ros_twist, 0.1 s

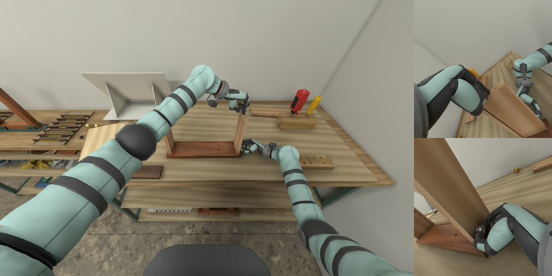R 559 -157 49, -6 95 -31, 99 3 -13, 4, tips 14 27 90, 15 49 92, 5 38 53. L 578 -143 243, -3 -35 -94, -17 93 -34, 0, tips 18 -37 68, 14 -43 105, 5 -36 62. Base. Head 0 42. Camera 114 -1 583, 69 0 -72, 0 -100 0

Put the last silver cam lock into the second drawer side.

right_twist: {linear: {x: 0.002, y: 0.011, z: -0.005}, angular: {x: 0.00, y: 0.00, z: 0.00}}
right_gripper: {position: 0.000}
right_thumb: {thumb_x: 0.000, thumb_y: 0.000, thumb_z: 0.000}
right_index: {index_x: 0.000, index_y: 0.000, index_z: 0.000}
right_middle: {middle_x: 0.000, middle_y: 0.000, middle_z: 0.000}
left_twist: {linear: {x: 0.000, y: 0.000, z: 0.000}, angular: {x: 0.00, y: 0.00, z: 0.00}}
left_gripper: {position: 0.000}
left_thumb: {thumb_x: 0.000, thumb_y: 0.000, thumb_z: 0.000}
left_index: {index_x: 0.000, index_y: 0.000, index_z: 0.000}
left_middle: {middle_x: 0.000, middle_y: 0.000, middle_z: 0.000}
cmd_vel: {linear: {x: 0.000, y: 0.000}, angular: {z: 0.00}}
head: {pan: 0.00, tilt: 0.00}
